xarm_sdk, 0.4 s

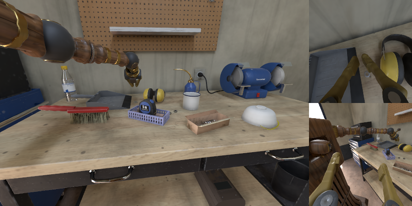R 403 -97 250, -30 95 -7, 88 25 -41, 100. L 683 613 108, 55 52 -66, 69 -72 0, 9. Camera 164 57 254, 74 58 -34, 61 -79 -1
right.set_servo_cartesian([402.8, -96.9, 250.3, -99.3, -65.7, 25.8])
right.set_gripper_position(850)
left.set_servo_cartesian([683.1, 613.3, 108.2, 180.0, -49.0, 43.7])
left.set_gripper_position(75)

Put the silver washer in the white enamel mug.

right.set_servo_cartesian([402.3, -97.0, 207.2, -99.5, -65.8, 26.0])
left.set_servo_cartesian([682.6, 612.5, 64.5, 180.0, -49.0, 43.8])
left.set_gripper_position(80)
